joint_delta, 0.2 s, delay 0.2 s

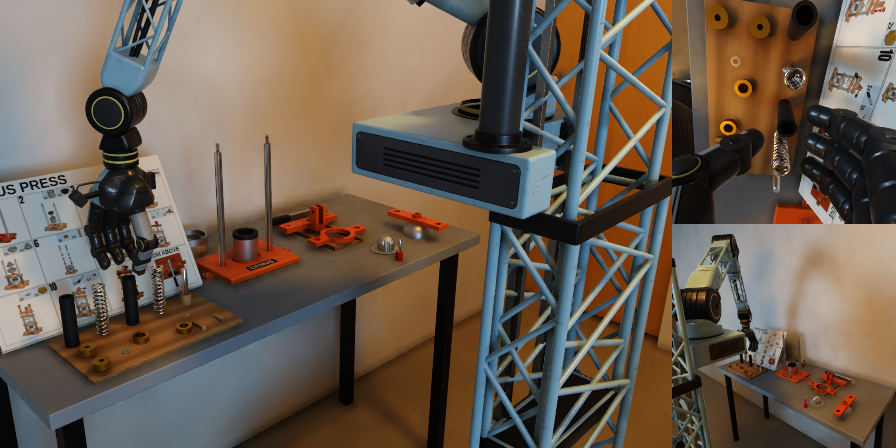R joints -41 50 -1 105 0 23 35, 561 415 145, 4 1 -100, 100 9 4, 38, tips 0 -32 176, 30 29 178, 0 30 178, -30 30 178. Torso joints 616. Base. Camera -520 963 629, 66 -67 -34, -71 -71 1

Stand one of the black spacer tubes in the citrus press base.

R504530501489500479497499t500500500i500499500m500500500r500499500 B500500500
